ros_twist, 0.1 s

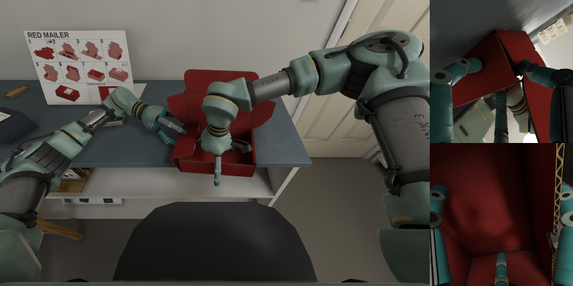R 424 6 818, 4 8 -100, -61 79 4, 142, tips 0 -83 147, 71 41 147, -73 43 146. L 510 110 861, -30 -89 -34, 94 -35 7, 57, tips 0 35 147, 34 -20 148, -31 -18 147. Base. Head 0 49. Camera 104 2 1271, 66 0 -75, 0 -100 0

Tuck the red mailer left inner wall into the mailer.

right_twist: {linear: {x: 0.000, y: 0.000, z: 0.000}, angular: {x: 0.00, y: 0.00, z: 0.00}}
right_gripper: {position: 0.141}
right_thumb: {thumb_x: 0.000, thumb_y: 0.000, thumb_z: 0.000}
right_index: {index_x: 0.000, index_y: 0.000, index_z: 0.000}
right_middle: {middle_x: 0.010, middle_y: -0.007, middle_z: -0.004}
left_twist: {linear: {x: 0.000, y: 0.000, z: 0.000}, angular: {x: 0.00, y: 0.00, z: 0.00}}
left_gripper: {position: 0.040}
left_thumb: {thumb_x: 0.000, thumb_y: 0.000, thumb_z: 0.000}
left_index: {index_x: 0.000, index_y: 0.000, index_z: 0.000}
left_middle: {middle_x: 0.000, middle_y: 0.000, middle_z: 0.000}
cmd_vel: {linear: {x: 0.000, y: 0.000}, angular: {z: 0.00}}
head: {pan: 0.00, tilt: 0.00}
